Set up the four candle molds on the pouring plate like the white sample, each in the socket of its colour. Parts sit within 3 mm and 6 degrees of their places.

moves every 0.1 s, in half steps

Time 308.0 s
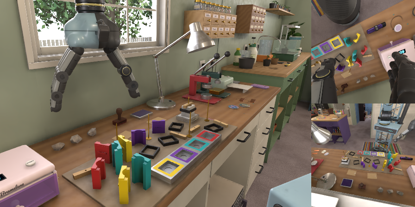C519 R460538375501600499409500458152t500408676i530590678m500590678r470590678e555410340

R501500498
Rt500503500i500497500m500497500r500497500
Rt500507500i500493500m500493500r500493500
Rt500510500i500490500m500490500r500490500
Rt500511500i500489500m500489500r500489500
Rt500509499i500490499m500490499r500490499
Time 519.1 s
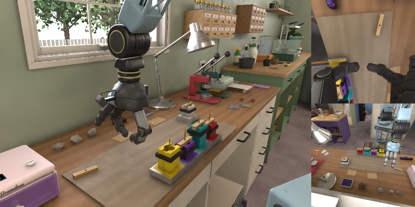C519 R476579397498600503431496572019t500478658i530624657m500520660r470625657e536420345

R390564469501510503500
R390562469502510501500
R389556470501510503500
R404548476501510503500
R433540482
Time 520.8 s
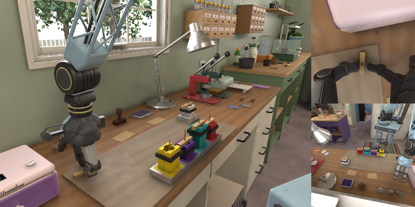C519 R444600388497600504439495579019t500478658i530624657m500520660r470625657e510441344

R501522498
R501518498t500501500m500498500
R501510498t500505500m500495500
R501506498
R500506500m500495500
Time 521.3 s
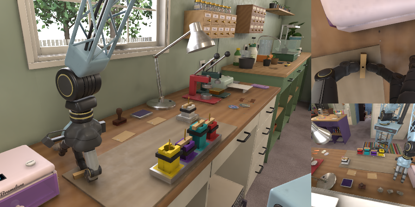C519 R444603388497600504439495579013t500481657i530624657m500517660r470625657e508443345

R500506500t500503501m500495500
Rt500499500i500500501m500498499r500499501
Rt500501499i500495505m500496497r500495504
Rt500503498i500493506m500494496r500493506
R500506500i500491507r500493506
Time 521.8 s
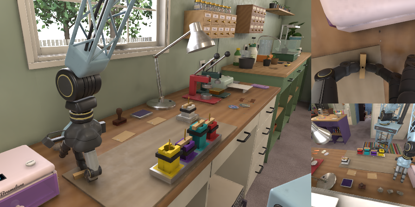C519 R444603388497600504439495579010t500481656i530618662m500514659r470620661e508443345

Rt500504499i500490507m500494497r500492506
R500500500i500494505r500492506
R500490500i500497502r500492506
R507478500500498500500t500504499r500492505
R522462499500496500500m500494498r500492505
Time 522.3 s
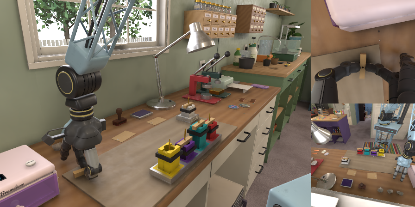C519 R445600388497600504438495578009t500481657i530608670m500514659r470608670e509441345

R549450500500494500500t500504499i500497501r500493504
R580444500500492500500i500497502m500493497r500493504
R600438502500490500500t500504499i500496503r500494503
R608434504500488500500i500494503r500495503
R609434502500488500500i500498501r500496502
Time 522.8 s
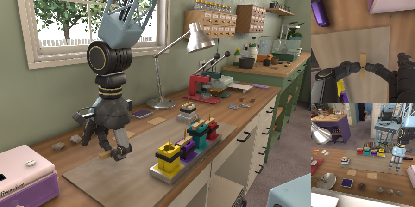C519 R466585389495600504432494573009t500482657i530602674m500514660r470600675e526426344

R609436502499488497500i500502499r500496501
R609442502499488497500i500499500r500498500
R608450501499488497500i500499500r500498501
R608464501498488499500i500500499r500498501
R609476502498488499500i500498501
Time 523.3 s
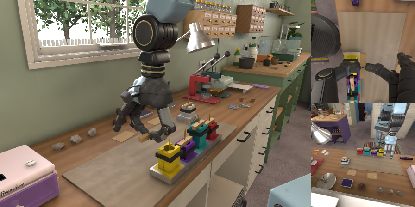C519 R493573390495600503424494565009t500482657i530603673m500514660r470595676e549412341

R594490504499490497500i500496502
R566500501499492497500
R534508498
R514508500i500497501
R506504499
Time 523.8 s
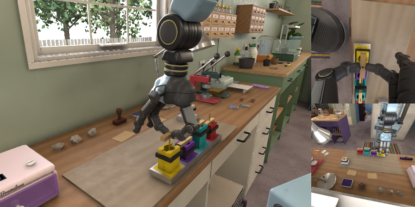C519 R505573390496600503421495562009t500482657i530597675m500514660r470594676e558409341

hold
Ri500498501
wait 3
R501506498
R501510498501500498500
R501512498
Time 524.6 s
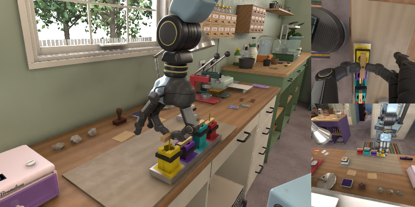C519 R505574391496600503421495562009t500482657i530595677m500514660r470594676e557409341

R500510500
R501510498
R501512498
hold
R501506498
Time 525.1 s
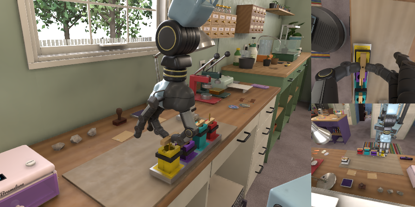C519 R505576391497600503421496562009t500482657i530595677m500514660r470594676e555410342

R501504498
hold
hold
hold
hold
R500508500499500502500
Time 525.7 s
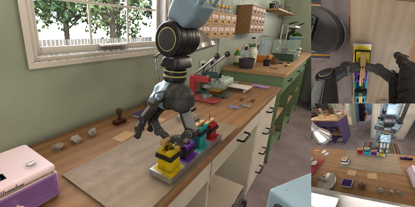C519 R505577391497600503421496562009t500482657i530595677m500514660r470594676e555411343

R500518500
R500524500
R501524498
R501518498
R503512499
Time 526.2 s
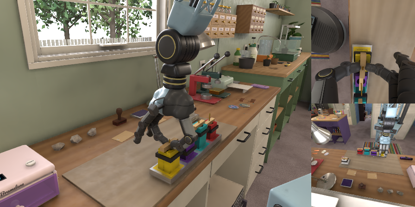C519 R505581391496600502421496562009t500482657i530595677m500514660r470594676e552413346

R501506498
hold
R501504498
Rt500503499m500494498
Rt500501500m500498499
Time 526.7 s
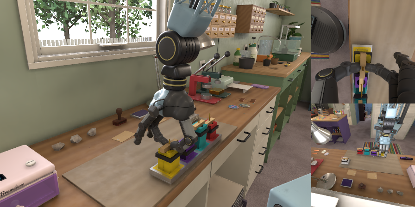C519 R505582391496600502421496562009t500482657i530595677m500514660r470594676e552413346

Rt500499500m500500499
Rm500500499
Rt500498500m500500499
Rm500501500
Rt500497501m500502500
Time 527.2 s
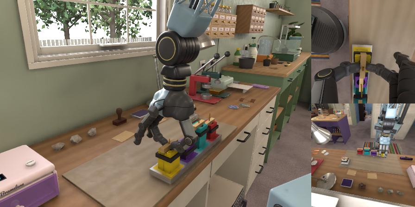C519 R505582391496600502421496562012t500481656i530595677m500516660r470594676e552413346

Rt500497501
Rt500497501
R501500498t500497501
R501498498
R501494498t500497502
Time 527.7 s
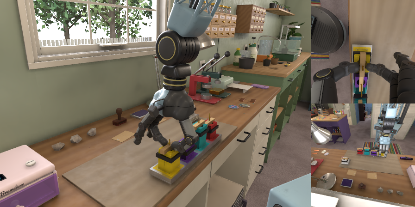C519 R505582391496600502421496562016t500478657i530595677m500518660r470594676e552413346

R501492498t500499501i500504498r500504498
Rt500501501i500516491m500501500r500516491
Ri500519489r500517491
Ri500519488r500516490
Ri500515489r500514490
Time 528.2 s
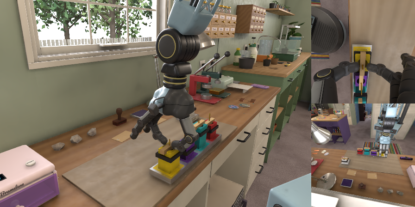C519 R505581391496600502421495562017t500478658i530612667m500519660r470610668e553412346

Ri500512491r500513490
R506490501t500497500m500504500
R517470506t500493500m500507500r500506495e514492492
R539444517498500499500t500490500i500501499m500510500
R562422529498500496500t500488502m500511500
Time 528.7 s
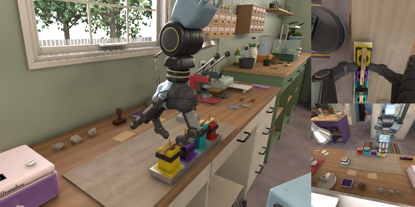C519 R508575392496600502421496562028t500473658i530624657m500525660r470623658e557410342

R579408540496502495500t500488503m500512503r500501499
R585402541497500493500t500488508i500502498m500512508
R575412535497500493500t500488512m500511512
R553430524t500489515m500512515
R529454514t500489510m500511510
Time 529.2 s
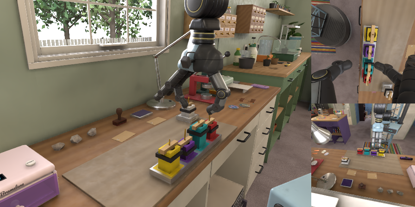C519 R526553401499600500421500562064t500456670i530623659m500543672r470624657e575402332

Rt500489506m500511506
R503496499t500491502m500508502
hold
Rm500503500
Rt500499499
